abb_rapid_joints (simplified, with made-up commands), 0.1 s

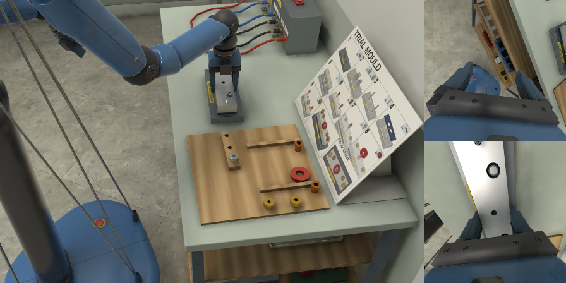R joints -24 26 66 0 -92 133, 547 -4 53, 0 0 -100, 95 -32 0, 58. L joints 6 -61 143 -2 -52 -147, 201 233 124, 49 7 -87, 55 -80 24, 94. Torso joints 805. Base. Camera 34 -1085 968, 29 66 -69, 92 -40 0
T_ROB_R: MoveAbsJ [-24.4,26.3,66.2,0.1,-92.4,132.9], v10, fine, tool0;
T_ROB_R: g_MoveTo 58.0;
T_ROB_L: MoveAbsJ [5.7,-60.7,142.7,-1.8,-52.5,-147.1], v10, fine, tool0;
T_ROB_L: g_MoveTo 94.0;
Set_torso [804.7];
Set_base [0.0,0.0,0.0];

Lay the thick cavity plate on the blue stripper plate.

T_ROB_R: MoveAbsJ [-24.3,26.5,65.7,0.4,-92.5,132.8], v20, fine, tool0;
T_ROB_R: g_MoveTo 68.0;
T_ROB_L: MoveAbsJ [6.3,-60.8,142.7,-1.5,-52.4,-147.8], v30, fine, tool0;
Set_base [-0.1,-0.1,0.0];
